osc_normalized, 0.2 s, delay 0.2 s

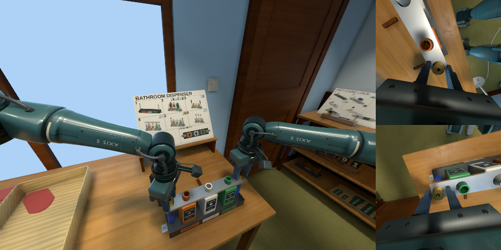R 442 -251 151, 1 0 -100, -28 96 0, 36. L 369 22 151, 0 -2 -100, -92 38 -1, 36. Base. Camera 120 -10 546, 88 -9 -46, -11 -99 0

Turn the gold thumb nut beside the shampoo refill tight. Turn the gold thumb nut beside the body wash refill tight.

[0.000, 0.000, 0.000, 0.000, 0.000, 0.000, 0.99, 0.000, 0.000, 0.000, 0.000, 0.000, 0.000, 0.99, 0.000, 0.000, 0.000]
